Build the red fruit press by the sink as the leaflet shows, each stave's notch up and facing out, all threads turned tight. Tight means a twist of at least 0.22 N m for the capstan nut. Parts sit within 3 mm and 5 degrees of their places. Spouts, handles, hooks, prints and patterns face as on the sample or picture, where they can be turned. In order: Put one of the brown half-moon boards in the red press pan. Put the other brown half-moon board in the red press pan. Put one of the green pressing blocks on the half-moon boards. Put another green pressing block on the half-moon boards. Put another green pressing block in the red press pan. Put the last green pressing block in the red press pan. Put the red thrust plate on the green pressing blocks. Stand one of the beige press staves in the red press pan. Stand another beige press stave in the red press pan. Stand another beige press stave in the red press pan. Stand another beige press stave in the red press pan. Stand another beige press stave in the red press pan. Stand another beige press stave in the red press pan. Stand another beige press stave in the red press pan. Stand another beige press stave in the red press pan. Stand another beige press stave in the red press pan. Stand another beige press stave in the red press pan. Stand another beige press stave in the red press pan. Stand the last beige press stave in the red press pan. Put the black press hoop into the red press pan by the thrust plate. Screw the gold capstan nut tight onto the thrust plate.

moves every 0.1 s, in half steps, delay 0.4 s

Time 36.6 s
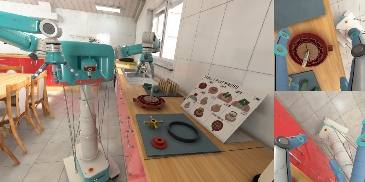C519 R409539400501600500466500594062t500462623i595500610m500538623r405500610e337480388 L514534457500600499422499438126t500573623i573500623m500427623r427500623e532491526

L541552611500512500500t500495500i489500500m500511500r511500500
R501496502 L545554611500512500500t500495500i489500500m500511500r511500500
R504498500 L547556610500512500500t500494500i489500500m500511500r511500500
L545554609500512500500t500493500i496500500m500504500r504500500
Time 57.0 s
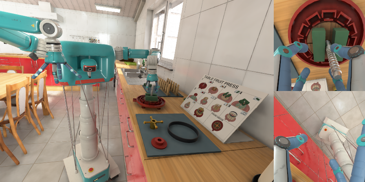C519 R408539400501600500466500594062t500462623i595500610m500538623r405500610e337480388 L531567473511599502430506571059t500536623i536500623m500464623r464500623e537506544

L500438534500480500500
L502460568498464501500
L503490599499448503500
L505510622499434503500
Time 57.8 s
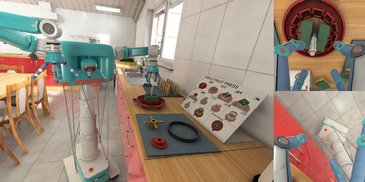C519 R408539400501600500466500594062t500462623i595500610m500538623r405500610e337480388 L532554487509600504414505550072t500543623i543500623m500457623r458500623e535498557

L504518633496410501500
L504516631498410501500
L504516631497408499500e407448566
L504518633497408499500e411454552
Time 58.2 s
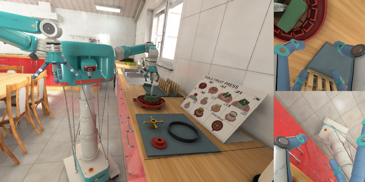C519 R408539400501600500466500594062t500462623i595500610m500538623r405500610e337480388 L533559514504600507400505494072t500543623i543500623m500457623r458500623e525491582

L504518633497412497500e415460540
L502518633497414497500
L502516632497416497500
L504516631499420498500
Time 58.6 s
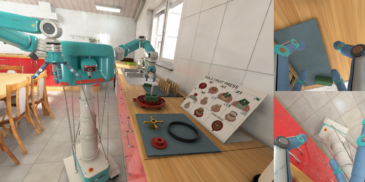C519 R408539400501600500466500594062t500462623i595500610m500538623r405500610e337480388 L534563542499600505426503433072t500543623i543500623m500457623r457500623e506479600

L505518628499426498500
L502526614499436498500e478500510
L501534596501448497500e495510508
L501546561501464497500
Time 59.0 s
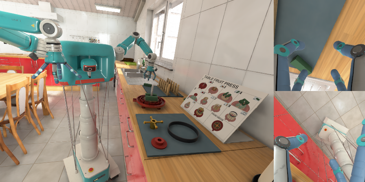C519 R408539400501600500466500594062t500462623i595500610m500538623r405500610e337480388 L535567570499600501482501402072t500543623i543500623m500457623r457500623e489471606

L501554532501480497500
L502552510502492499500
L501542502
L498524501
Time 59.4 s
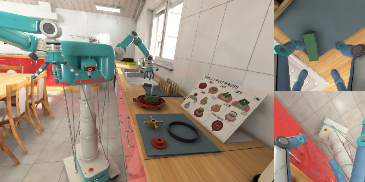C519 R408539400501600500466500594062t500462623i595500610m500538623r405500610e337480388 L536573595500600500530500405072t500543623i543500623m500457623r457500623e484471608

hold
hold
hold
hold
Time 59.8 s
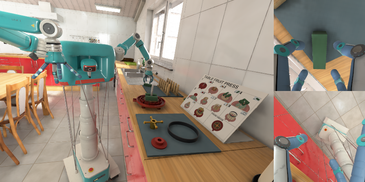C519 R408539400501600500466500594062t500462623i595500610m500538623r405500610e337480388 L536584599500600500540500408072t500543623i543500623m500457623r457500623e491474607

L500498500
L500498500
L501500497
hold
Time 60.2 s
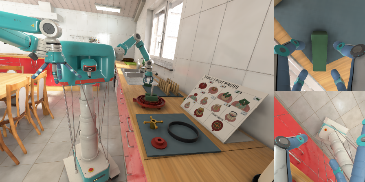C519 R408539400501600500466500594062t500462623i595500610m500538623r405500610e337480388 L536586599500600501539500408072t500543623i543500623m500457623r457500623e492475607

hold
hold
L499504503t500496500i496500500m500504500r504500500
L499512503t500495500i495500500m500505500r505500500
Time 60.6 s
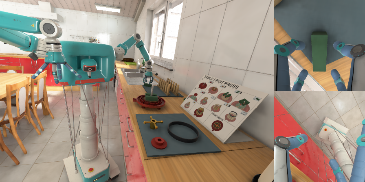C519 R408539400501600500466500594062t500462623i595500610m500538623r405500610e337480388 L536586598500600501539500408072t500543623i543500623m500457623r457500623e492475607

L501518502t500495500r505500500
L501516502t500495500i495500500m500505500r505500500
L500512500t500495500i495500500m500505500r505500500
L500506500t500495500r505500500
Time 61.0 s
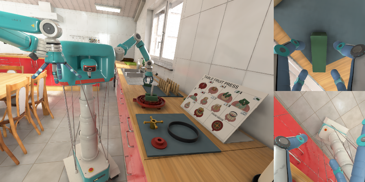C519 R408539400501600500466500594062t500462623i595500610m500538623r405500610e337480388 L536586598500600501539500408071t500542623i542500623m500458623r458500623e493475607

Lt500495500i495500500m500504500r505500500
Lt500495500i495500500m500504500r506500500
L498498501t500495500i495500500m500504500r505500500
Lt500495500i496500500m500504500r506500500
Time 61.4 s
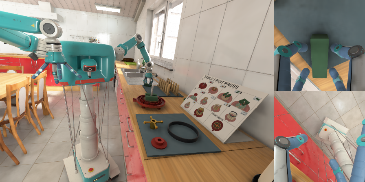C519 R408539400501600500466500594062t500462623i595500610m500538623r405500610e337480388 L536590598500600500539500408059t500536623i537500623m500463623r464500623e496477606

Lt500495500i496500500m500504500r506500500
Lt500499500i501500500m500504500r506500500
Lt500496499i495500499m500505499r505500498
Lt500490496i485500495m500514495r514500494
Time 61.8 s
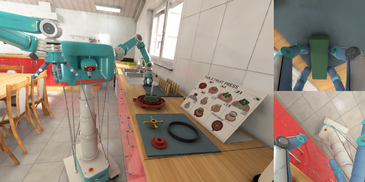C519 R408539400501600500466500594062t500462623i595500610m500538623r405500610e337480388 L536590598500600500539500408049t500530623i531500623m500468623r470500623e496477606

Lt500483493i475500490m500522491r522500489
L500494500t500483493i475500489m500524490r524500489
L499478492498504501500t500484493r523500489
L499460479498510501500
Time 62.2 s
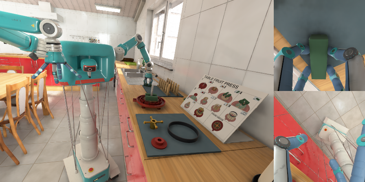C519 R408539400501600500466500594062t500462623i595500610m500538623r405500610e337480388 L536590599500600501539500408044t500527623i530500623m500470623r473500624e496477606

L495454446500516500500
L491454414500522500500e487484499
L490456393500526500500e495492498
L490454382500530500500e507498495
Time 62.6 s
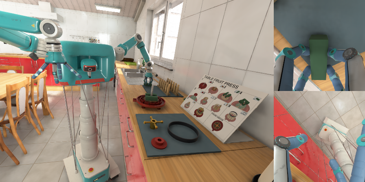C519 R408539400501600500466500594062t500462623i595500610m500538623r405500610e337480388 L536588597500600500537500407040t500525623i528500622m500472622r475500622e495476606

L489456378500534500500
L489456378498536501500
L490456380498536501500
L489456378500536500500
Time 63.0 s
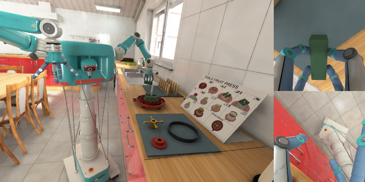C519 R408539400501600500466500594062t500462623i595500610m500538623r405500610e337480388 L534578578500600500521500402040t500525623i528500622m500472622r475500622e491472606

L489456378500536500500
L489456378498538501500
L489456378498538501500
L489456378500538500500
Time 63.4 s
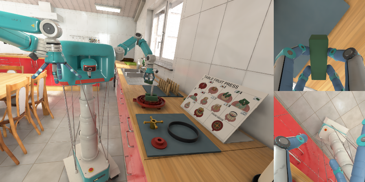C519 R408539400501600500466500594062t500462623i595500610m500538623r405500610e337480388 L532569552500600500494500400040t500525623i528500622m500472622r475500622e497474603

L489456378500536500500
L487456379498534501500
L486454377498534501500m501523490r522500490e567536392
L488456381500532500500m501523490
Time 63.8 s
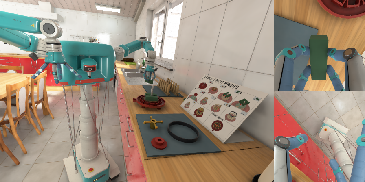C519 R408539400501600500466500594062t500462623i595500610m500538623r405500610e337480388 L529560526500600500467500406040t500525623i528500622m500472622r475500622e512482595

L488460387500528500500m501523490
L490472399500524500500m501523490
L492502426500518500500m501523490
L494532455500512500500m502523490
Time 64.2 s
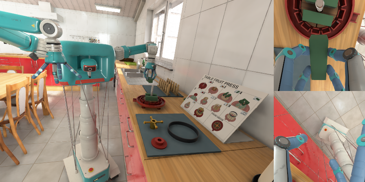C519 R408539400501600500466500594062t500462623i595500610m500538623r405500610e337480388 L527550500500600500444500417040t500525623i528500622m500472622r475500622e529492576

L498552482m502523490
L499562496m502523490
L499564503m502523490
L497562503m502523490
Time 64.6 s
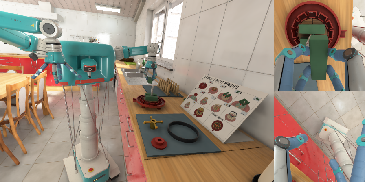C519 R408539400501600500466500594062t500462623i595500610m500538623r405500610e337480388 L525548481500600501431500428040t500525623i528500622m500472622r475500622e536497554

L499554503m502523490
L499542503m502523490
L499522503m502523490
Lm502523490r522499490
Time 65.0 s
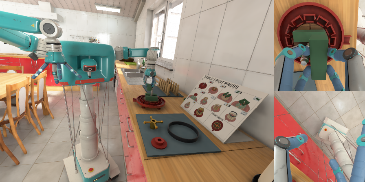C519 R408539400501600500466500594062t500462623i595500610m500538623r405500610e337480388 L525562479500600501430500428040t500525623i528500622m500472622r475500622e537503551

Li476499489m502523490r522499490
Li476499489m502523490r522499490
Li476499489m502523490r522499490
Li476499489m502523490r522499490
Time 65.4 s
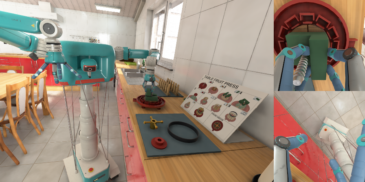C519 R408539400501600500466500594062t500462623i595500610m500538623r405500610e337480388 L525569479500600500430500428040t500525623i528500622m500472622r475500622e537507550

Li476499489m502523490r522499490
Li476499489m502523490r522499490
Li476499489m502523490r522499490
Li476499489m502523490r521499490
Li476499489m502523490r521499490
Li476499489m503523490r521499490
L499498503i476499489m503523490r521499490
L501504504i476499489m503523490r521499490
L501508504502500499500i476499489m503523490r521499490
L501508504i476499489m503523490r521499490
L501508502502500499500i476499489m503523490r521499490
L500508500i476499489m503523490r521499490
L498504501i476499489m503523490r521499491
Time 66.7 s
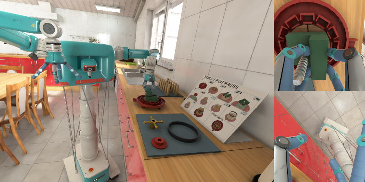C519 R408539400501600500466500594062t500462623i595500610m500538623r405500610e337480388 L525570480500600500430500428040t500525623i528500622m500472622r475500622e537507551

Li477499490m503523490r521499491
Li477499490m503523490r521499491
Li477499490m503523490r522499490
Lt500488495i481499493m502519493r518499493
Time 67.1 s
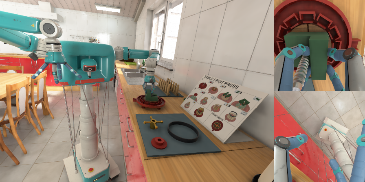C519 R408539400501600500466500594062t500462623i595500610m500538623r405500610e337480388 L525572480500600502430501428040t500525623i528500622m500472622r475500622e537508550

Lt500495498i492500498m501507498r507500498
Lt500501500i501500500m500499500r499500500
Lt500502500i502500500m500498500r498500500
L501498502t500503500i503500500m500497500r497500500
L501496502t500504500i503500500m500497500r496500500
L498492501t500508500i507500500m500493500r491500500
L498472501t500508500i507500500m500493500
L498446501t500505500i503500500m500497500r495500500
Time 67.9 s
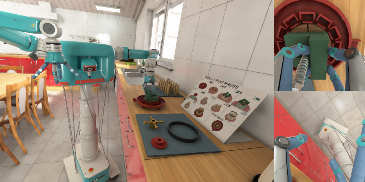C519 R408539400501600500466500594062t500462623i595500610m500538623r405500610e337480388 L525572480500600501430501428045t500527623i530500623m500469623r473500623e537508550

L500424500
L499412503
L503408509500492500500e494454513
L508414523500480500500
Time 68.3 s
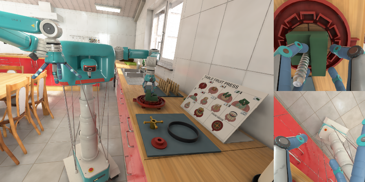C519 R408539400501600500466500594062t500462623i595500610m500538623r405500610e337480388 L525568480500600502430501428059t500535623i536500623m500463623r465500623e537507550

L523444551500456500500
L538476584499432498500
L548500606499414498500
L551508615499402498500
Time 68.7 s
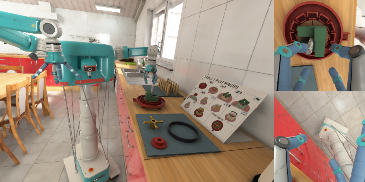C519 R408539400501600500466500594062t500462623i595500610m500538623r405500610e337480388 L526551481501600502433501425059t500536623i536500623m500463623r464500623e536499552

L550510612500398500500
L548510606499398498500
L548512602499398498500
L546510600501398497500
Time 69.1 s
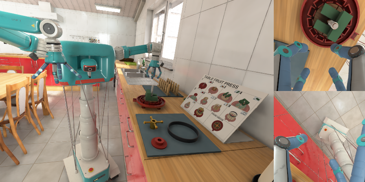C519 R408539400501600500466500594062t500462623i595500610m500538623r405500610e337480388 L535547499500600501480501402059t500536623i536500623m500464623r464500623e532493568

L545510599501396497500
L544508595501398497500
L544508595502398499500
L544510595502398499500
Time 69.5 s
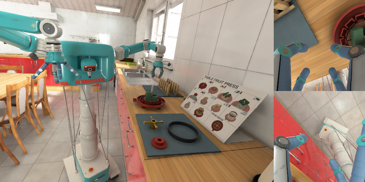C519 R408539400501600500466500594062t500462623i595500610m500538623r405500610e337480388 L545549522500600501554501416059t500536623i536500623m500464623r464500623e521487587

L544510595501398497500e473488520
L544510595501398497500e481496518
L544508597502396499500
L546510600502396499500
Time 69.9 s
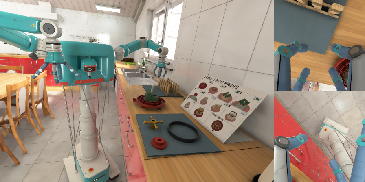C519 R408539400501600500466500594062t500462623i595500610m500538623r405500610e337480388 L555552542499600501597501477059t500536623i536500623m500464623r464500623e512482596

L546510602502398499500
L548510606502398499500
L550512612502398499500
L552514613502402499500
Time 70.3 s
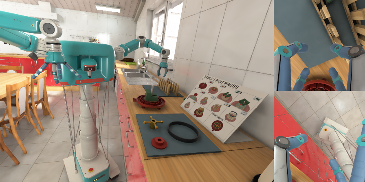C519 R408539400501600500466500594062t500462623i595500610m500538623r405500610e337480388 L565554562498600501586501551059t500536623i536500623m500464623r464500623e507480599

L547522598502416499500
L537534576502432499500
L522542547502456499500
L508540521500480500500
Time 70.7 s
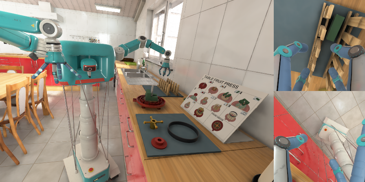C519 R408539400501600500466500594062t500462623i595500610m500538623r405500610e337480388 L576558586497600501527500596059t500536623i536500623m500464623r464500623e509481598

L500526506500494500500
L499508503
hold
hold
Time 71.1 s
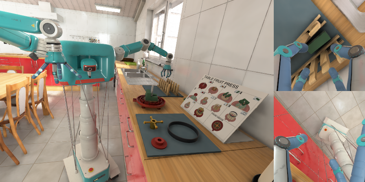C519 R408539400501600500466500594062t500462623i595500610m500538623r405500610e337480388 L583566599496600500484500599059t500536623i536500623m500464623r464500623e516488594

Lt500501501i502500501m500499501r497500501
Lt500509503i512500502m500491503r483500502
Lt500521503i538500499m500478503r467500500
Lt500531500i550500490m500470500r455500493
Lt500527498i543500487m500472498r460500488
Lt500517497m500482497r470500485
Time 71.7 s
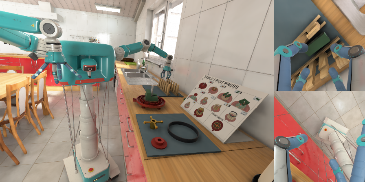C519 R408539400501600500466500594062t500462623i595500610m500538623r405500610e337480388 L583568600496600500482500598060t500536623i537500623m500463623r464500623e517489594

Li512500492
Li508500494r490500492
Lr495500496
L500502500t500495500m500505500
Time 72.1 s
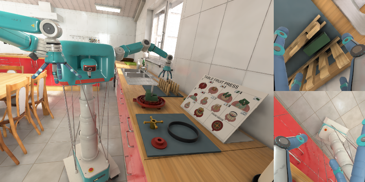C519 R408539400501600500466500594062t500462623i595500610m500538623r405500610e337480387 L583568600496600500482500598116t500565625i582500619m500436625r421500620e517489594

L500510500m500505500
L498524501
L499540503t500496501m500505502r501500501
L498548501t500499500m500500499
